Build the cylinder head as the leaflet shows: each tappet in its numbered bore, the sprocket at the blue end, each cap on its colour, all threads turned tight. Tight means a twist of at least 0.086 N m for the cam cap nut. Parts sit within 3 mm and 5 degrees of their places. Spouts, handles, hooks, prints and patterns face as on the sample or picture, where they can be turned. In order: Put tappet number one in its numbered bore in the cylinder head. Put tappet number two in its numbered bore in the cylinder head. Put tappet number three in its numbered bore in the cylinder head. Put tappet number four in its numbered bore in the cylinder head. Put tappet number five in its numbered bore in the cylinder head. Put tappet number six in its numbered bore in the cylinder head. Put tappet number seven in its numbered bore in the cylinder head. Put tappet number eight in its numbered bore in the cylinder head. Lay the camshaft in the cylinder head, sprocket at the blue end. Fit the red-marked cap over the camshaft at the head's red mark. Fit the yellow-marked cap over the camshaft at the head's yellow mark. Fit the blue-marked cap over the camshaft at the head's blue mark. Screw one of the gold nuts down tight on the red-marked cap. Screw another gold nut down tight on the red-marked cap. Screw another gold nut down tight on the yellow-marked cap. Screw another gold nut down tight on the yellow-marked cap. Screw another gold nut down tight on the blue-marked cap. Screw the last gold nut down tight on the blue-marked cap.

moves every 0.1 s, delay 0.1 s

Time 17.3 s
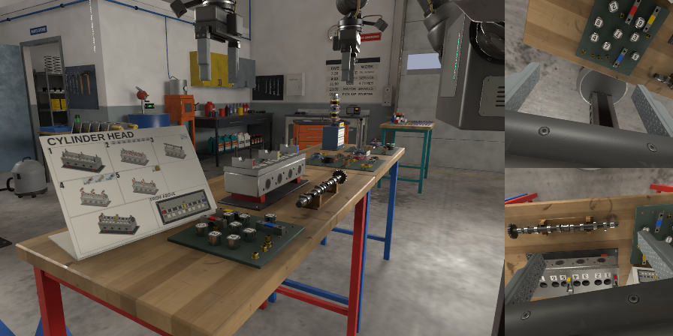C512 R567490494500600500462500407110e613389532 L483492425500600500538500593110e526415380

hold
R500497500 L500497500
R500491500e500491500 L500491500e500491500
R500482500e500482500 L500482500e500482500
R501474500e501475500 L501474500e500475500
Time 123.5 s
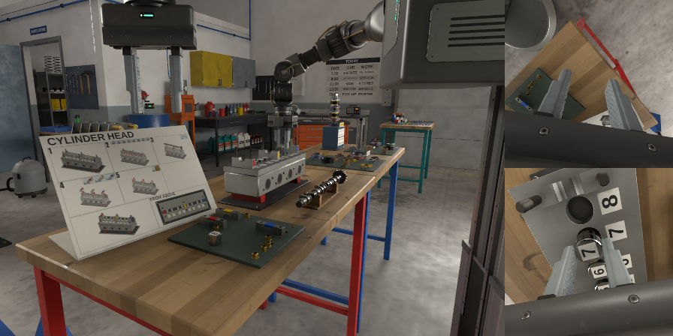C512 R529551578500600500581500442031e579451561 L467505364500600500400500492042e478414308

R500506500
R500500500
hold
hold
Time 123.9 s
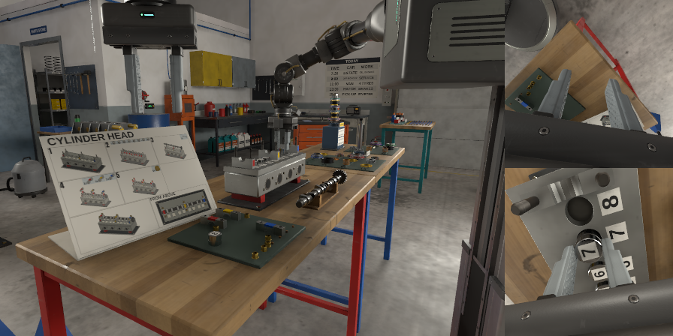C512 R529552578500600500581500442031e579451561 L467505364500600500400500492042e478414308

hold
hold
hold
R501499500
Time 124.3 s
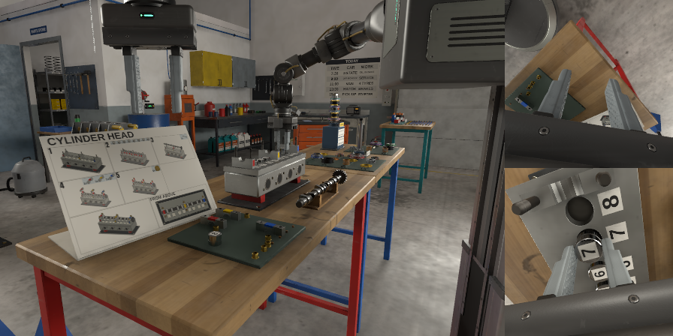C512 R529552578500600500581500442031e579451561 L467505364500600500400500492042e478414308

hold
R501499500
hold
hold
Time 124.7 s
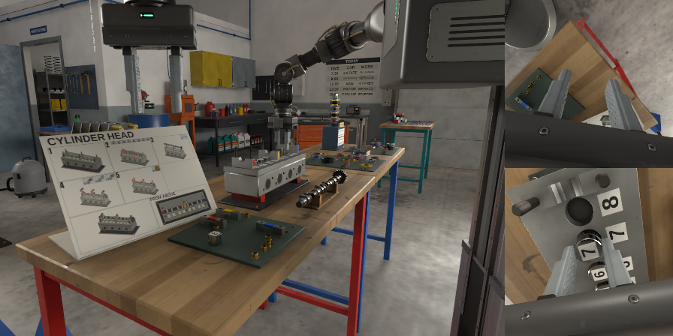C512 R529552578500600500581500442031e579451561 L467505364500600500400500492042e478414308

hold
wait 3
R500502499
R500504499
R500506499
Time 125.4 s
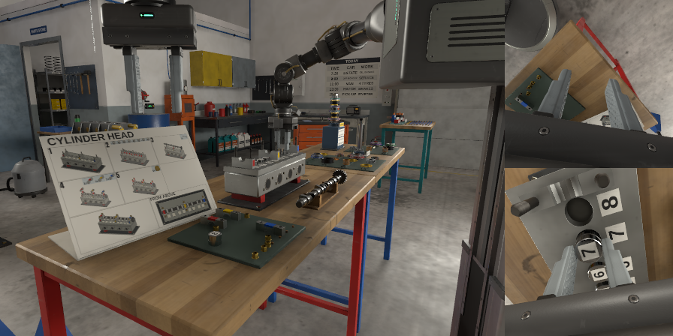C512 R529552578500600500581500442031e579451561 L467505364500600500400500492042e478414308

R500507499
R499506499
R499506499
R500506499
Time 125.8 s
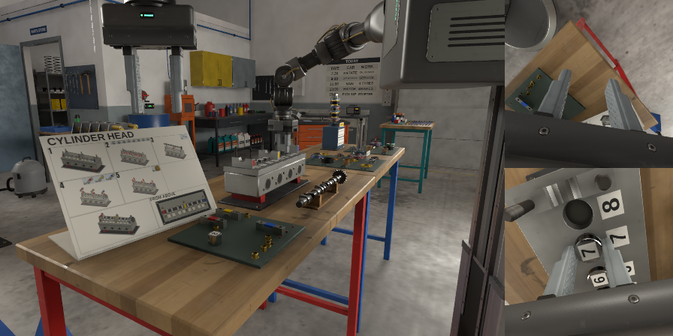C512 R529555578500600500581500442031e579453561 L467505364500600500400500492042e478414308

R500506499
hold
hold
R500501500500500500511
hold
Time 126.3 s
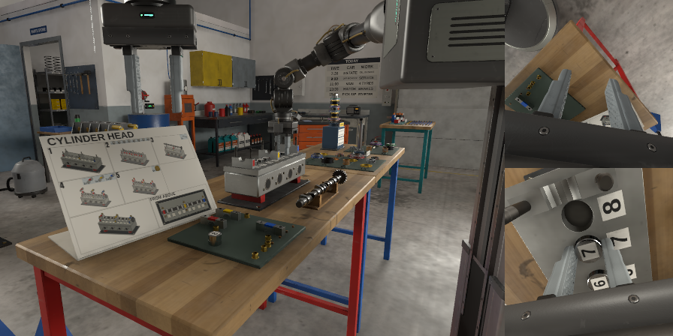C512 R529556578500600500581500442031e578453560 L467505364500600500400500492042e478414308

hold
hold
R500498500
R500488499
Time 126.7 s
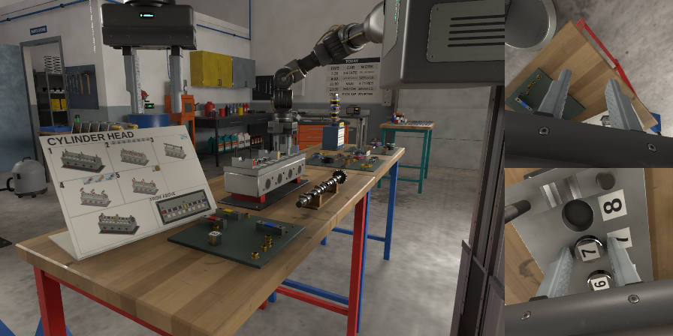C512 R529557578500600500582500442042e578454560 L467505364500600500400500492042e478414308

R499476497
R496464488
R492460477
R487463464500499500500
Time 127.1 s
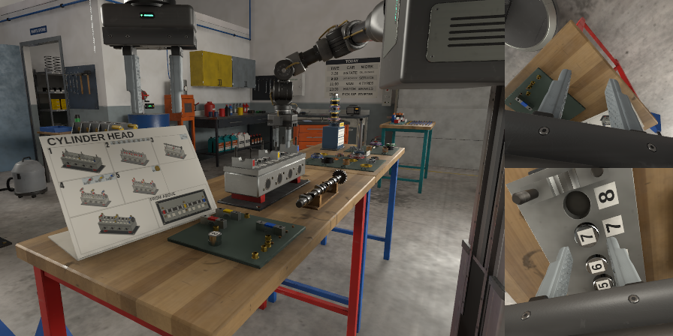C512 R528547575500600500581500442042e580451561 L467505364500600500400500492042e478414308

R484471454e493485498
R481479447
R480486445
R480492443
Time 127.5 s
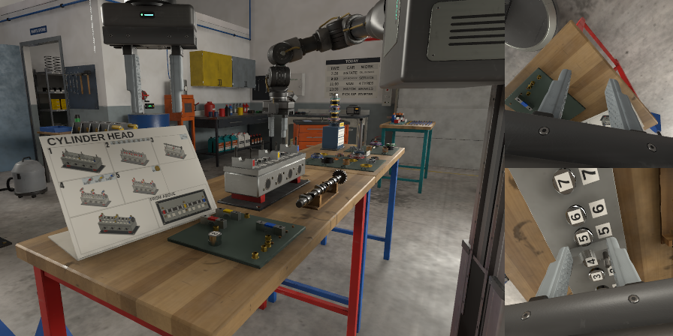C512 R522536558500600501582501443042e579445561 L467505364500600500400500492042e478413308

R480495442499499499500
R480497442
R479499443e462496488
R479500443500499500500e458497484
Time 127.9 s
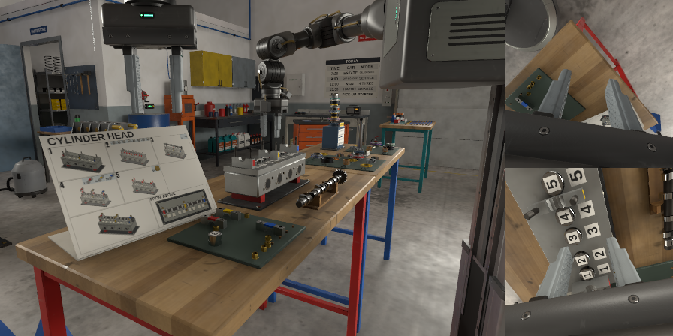C512 R514534536500600500582500443042e568444558 L467505364500600500400500492042e478414308

R480502443e456497481
R479502442e454500477
R480504442499499500500e454501474
R480505443
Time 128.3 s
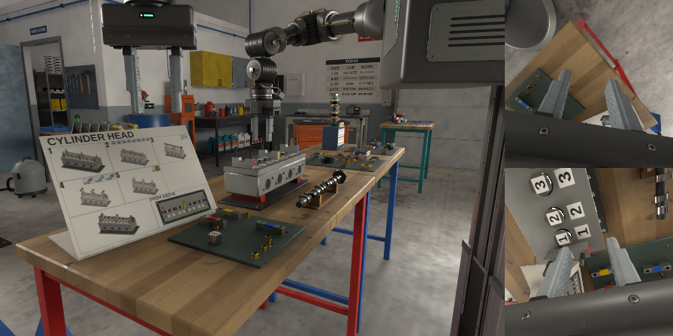C512 R506535514500600501583500444042e551443551 L467505364500600500400500492042e478414308

R480505444
R480507443
R479507442500499500500e455503460
R479507442e456495455
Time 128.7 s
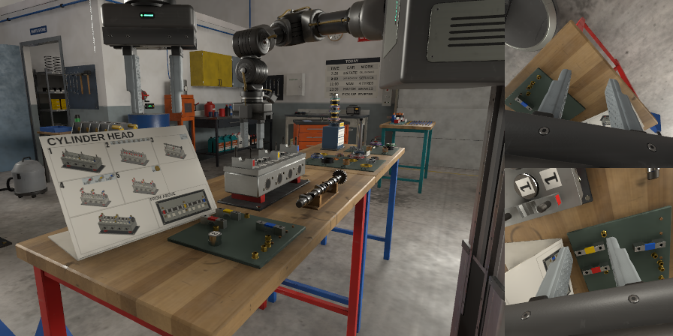C512 R498537493500600500583500445042e533445539 L467505364500600500400500492042e478414308

R479508443e459497452
R480508443e464503453
R480510443499499500500e468509452
R480512444e471511451
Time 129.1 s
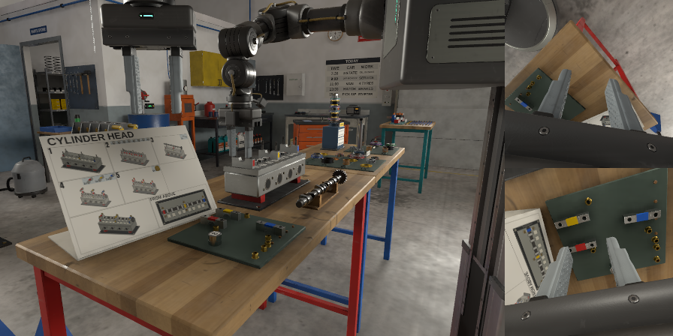C512 R490541471501600500584500445042e517445521 L467505364500600500400500492042e478414308

R481516446e474513449
R481521447500499501500
R482528450
R484536455
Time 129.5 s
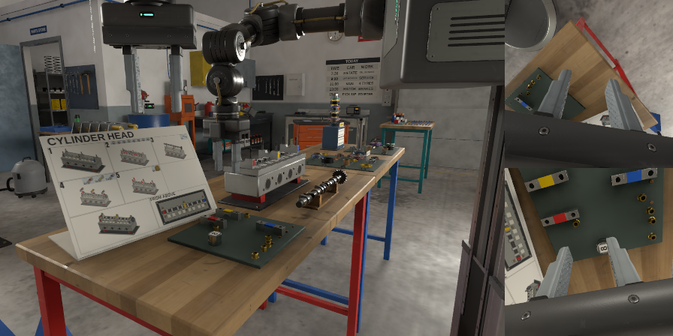C512 R482547450500600500585500447042e507450501 L467505364500600500400500492042e478414308

R486541460
R489547471
R492550479500499501500
R496545490
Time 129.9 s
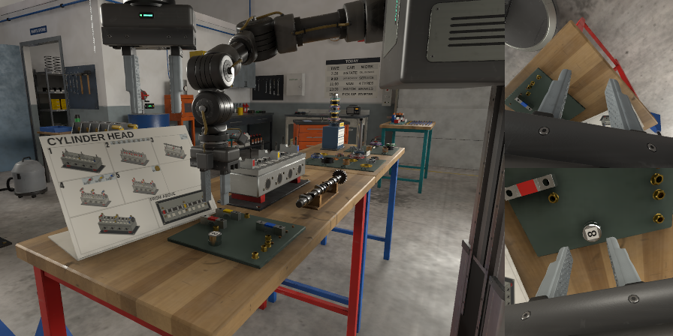C512 R477564436501600500585500447042e503462484 L467505364500600500400500492042e478414308

R498534496
R499519500
hold
R501501501
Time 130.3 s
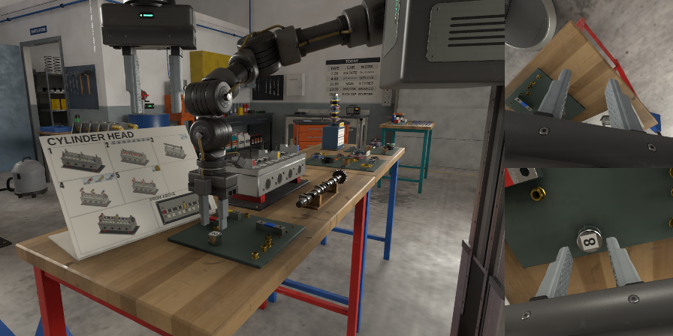C512 R476575434500600500585500447042e504473477 L467505364500600500400500492042e478414308

R501500501
hold
R500503500
R501509500
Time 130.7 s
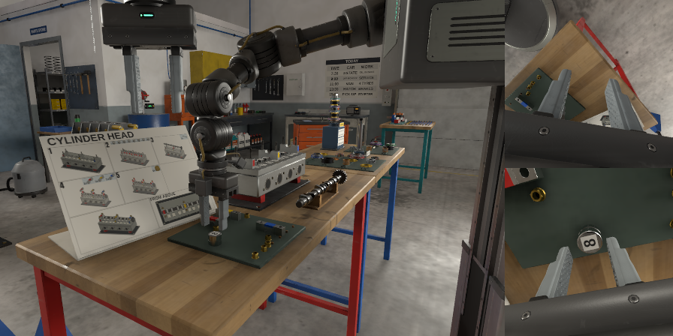C512 R476575434500600500585500447042e504473477 L467505364500600500400500492042e478414308

R501513500
R501513500
R500509500
R500506501
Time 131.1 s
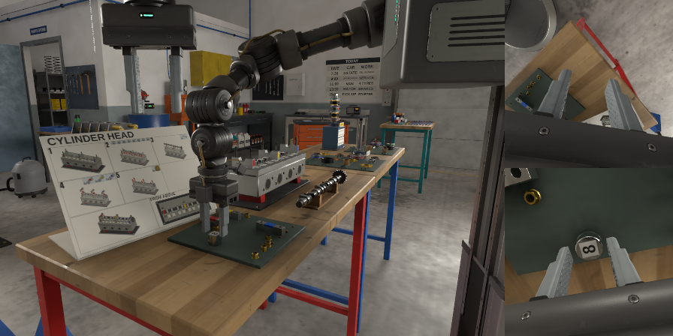C512 R477580434500600500585500447042e504476476 L467505364500600500400500492042e478414308

R500504501
hold
hold
hold
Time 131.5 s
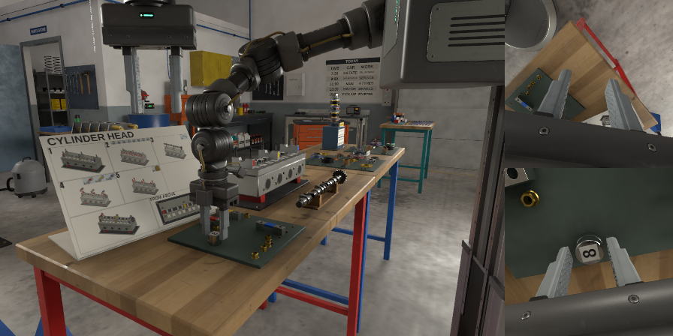C512 R477581434500600500585500447042e505477476 L467505364500600500400500492042e478414308

R500499500500500500460
R500499500500500500460
R500500500500500500460
R500500500500500500467
R500498500
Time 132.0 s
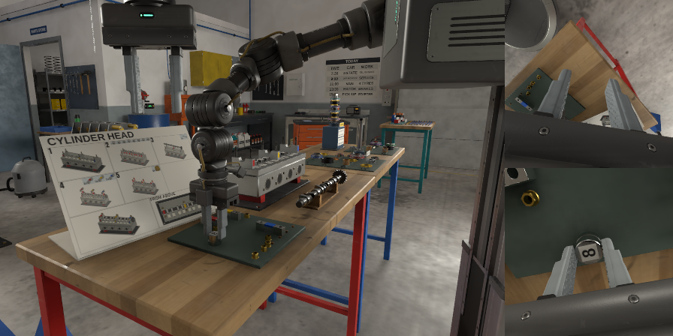C512 R477581434500600500585500447031e505477476 L467505364500600500400500492042e478414308

R501488500
R501474502
R502459506
R504449512
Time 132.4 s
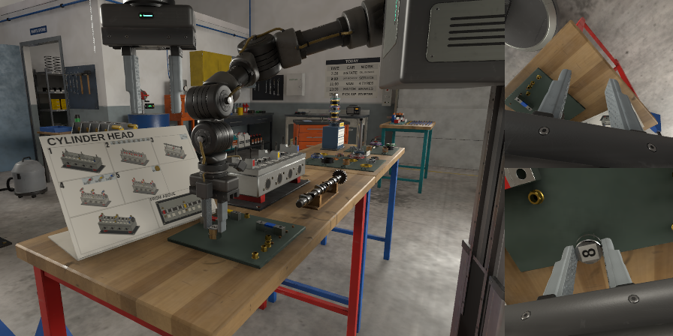C512 R477575434500600500585500447031e504474478 L466505364500600500400500492042e478414308

R508445521e498461532
R511448528e503460539
R514453536e507462543
R516459542
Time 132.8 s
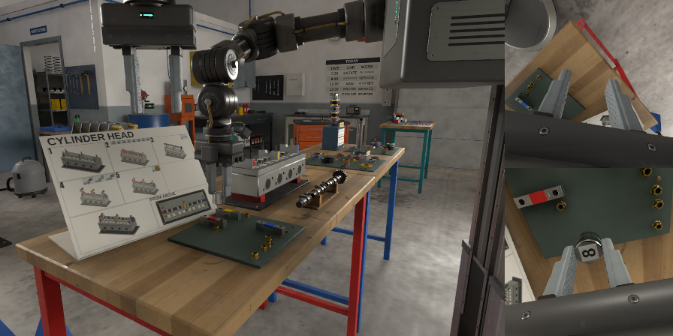C512 R480555442499600500585501447031e504461489 L467505364500600500400500492042e478414308

R518464547
R519469550
R519474553
R520478553e528479549
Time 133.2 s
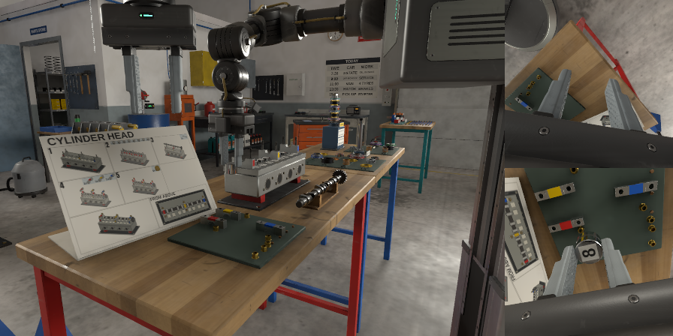C512 R487542460499600500585501447031e510449508 L467505364500600500400500492042e478414308

R520481554
R521482555
R521485556e538482544
R521488556e539479539
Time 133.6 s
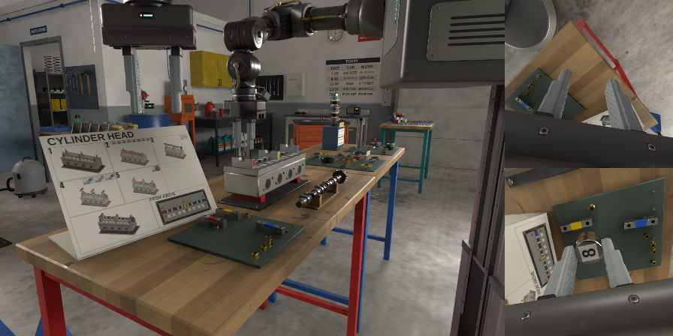C512 R494535481500600500585500447031e522443526 L467505364500600500400500492042e478414308

R521489557e542482537
R521491556e545490537
R522492557e547495535
R521493557e547497531
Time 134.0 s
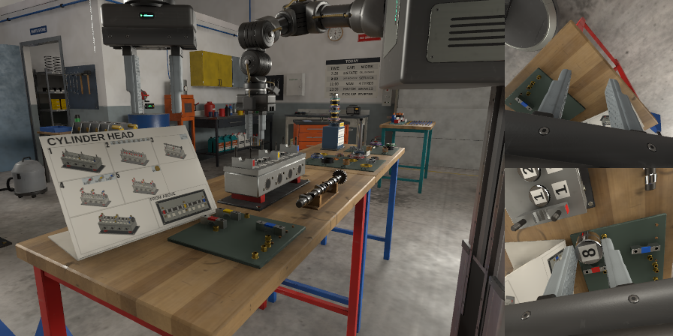C512 R502531502500600500585500447031e538436541 L467505364500600500400500492042e478414308

R521494558e548499528
R521496558e547501524
R521496557e546501521
R522497557
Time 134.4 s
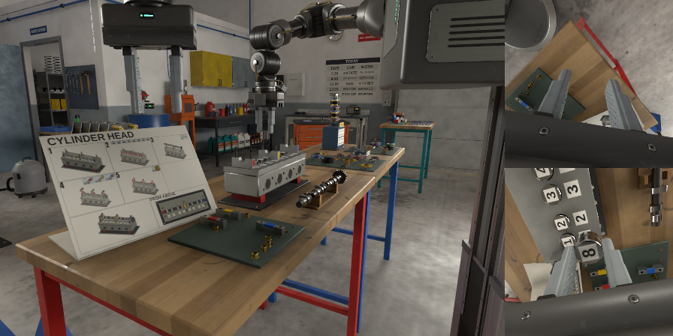C512 R511529525500600500585500448031e556436552 L467505364500600500400500492042e478414308

R521498556
R522499557
R521500557
R521501558e531503507
